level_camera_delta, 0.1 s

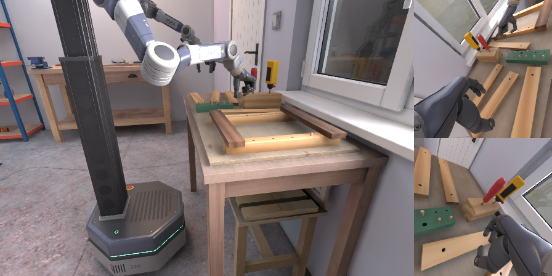R 153 212 961, 5 100 4, 72 -6 69, 12, tips 18 28 106, 18 66 108, 6 44 74, -10 40 66, -21 39 60. L -14 127 1331, 0 100 0, -90 0 44, 60, tips 15 -9 125, 23 -84 126, 6 -84 125, -10 -40 66, -22 -39 59. Base. Camera 1065, -1 39 92, 100 2 0

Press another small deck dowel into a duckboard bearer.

R479499548500492500501t500500500i500501500m500500500r500500500l500500500 L500500500500500500501t500500500i500500500m500500500r500500500l500500500 B500500500
